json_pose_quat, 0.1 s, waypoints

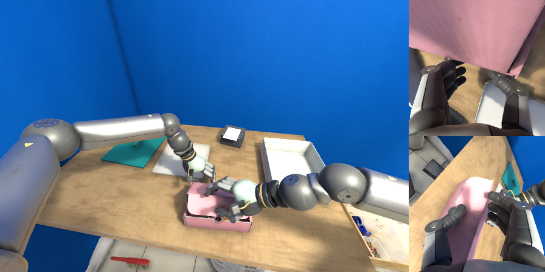R 437 26 160, 19 76 -62, 59 42 69, 41, tips 0 -30 145, 23 29 147, 0 29 147, -23 28 147. L 595 88 46, 3 -41 -91, -5 91 -41, 41, tips 0 30 145, 23 -28 147, 0 -29 147, -23 -29 147. Base. Camera 142 14 614, 80 13 -59, 17 -99 0
{"right": {"position": [0.437, 0.026, 0.160], "rotation": [0.051, -0.322, -0.842, -0.430], "gripper": 0.041, "thumb": [0.000, -0.030, 0.145], "index": [0.023, 0.029, 0.147], "middle": [0.000, 0.029, 0.147], "ring": [-0.023, 0.028, 0.147]}, "left": {"position": [0.595, 0.088, 0.046], "rotation": [0.008, -0.030, 0.977, -0.209], "gripper": 0.041, "thumb": [0.000, 0.030, 0.145], "index": [0.023, -0.028, 0.147], "middle": [0.000, -0.029, 0.147], "ring": [-0.023, -0.029, 0.147]}, "base": [0.000, 0.000, 0.000]}

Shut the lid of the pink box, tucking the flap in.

{"right": {"position": [0.438, 0.026, 0.158], "rotation": [0.056, -0.322, -0.842, -0.428], "gripper": 0.043, "thumb": [0.000, -0.032, 0.145], "index": [0.023, 0.028, 0.147]}, "left": {"position": [0.589, 0.086, 0.044], "rotation": [0.006, -0.035, 0.976, -0.215], "thumb": [0.000, 0.030, 0.144], "middle": [0.000, -0.029, 0.146], "ring": [-0.023, -0.028, 0.147]}}
